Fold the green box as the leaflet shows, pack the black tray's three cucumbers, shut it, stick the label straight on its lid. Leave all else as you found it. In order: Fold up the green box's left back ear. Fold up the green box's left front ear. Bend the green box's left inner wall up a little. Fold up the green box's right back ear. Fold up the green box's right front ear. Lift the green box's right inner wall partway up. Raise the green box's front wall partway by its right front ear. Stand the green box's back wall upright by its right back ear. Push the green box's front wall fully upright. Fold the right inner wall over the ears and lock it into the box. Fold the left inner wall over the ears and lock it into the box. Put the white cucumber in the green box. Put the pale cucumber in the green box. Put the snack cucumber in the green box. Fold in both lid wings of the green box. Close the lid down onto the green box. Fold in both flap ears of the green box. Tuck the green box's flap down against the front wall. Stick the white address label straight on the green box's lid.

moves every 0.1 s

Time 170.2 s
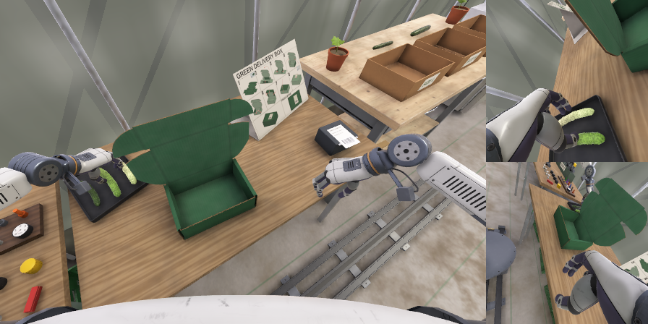C552 R564632323501600498402501520044t515517624i524576625m507577625r490540566l478539560e630584253 L387644352487598517449508414044t515483624i524424625m506424625r490460566l479461559e361572247 E500553

L486511541504518498500
L488510536504517498500
L491508528503513499500
L494505518502509500500
L497502508501504500500
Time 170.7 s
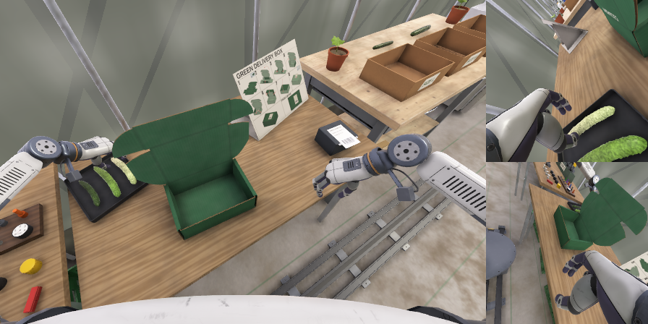C552 R564632323501600498402501520044t515517624i524576625m507577625r490540566l478539560e630584252 L383648367495597524431514429044t515483624i524424625m506424625r490460566l479461559e370586260 E500553

L499500501
hold
hold
hold
hold
L500500499
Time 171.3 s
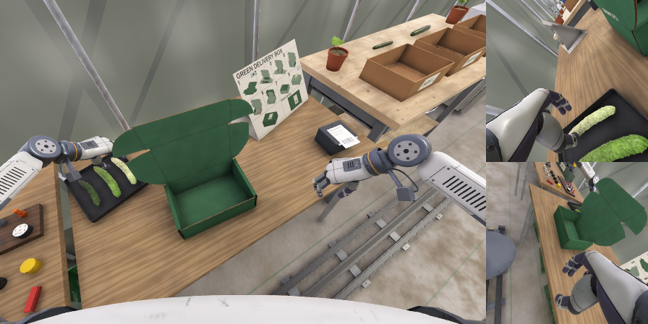C552 R564632323501600498402501520044t515517624i524576625m507577625r490540566l478539560e630584253 L382648367494597524431514429044t515483624i524424625m506424625r490460566l479461559e371587261 E500553

hold
L499499499
hold
L500500500
hold
L500502500
